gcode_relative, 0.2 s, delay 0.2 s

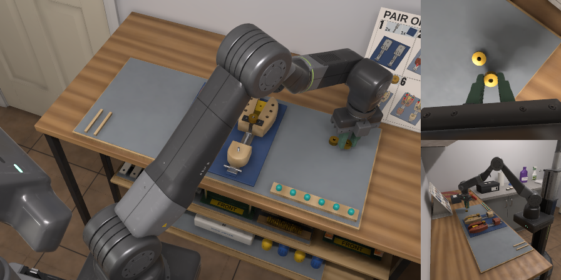R 541 -416 48, 0 0 -100, 48 -88 0, 22. Base. Camera -282 -285 993, 60 18 -78, 28 -96 0

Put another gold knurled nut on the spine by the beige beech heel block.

G91 G1 X-20.1 Y44.7 Z19.3 A-0.1 B-0.2 C21.3 S0.0
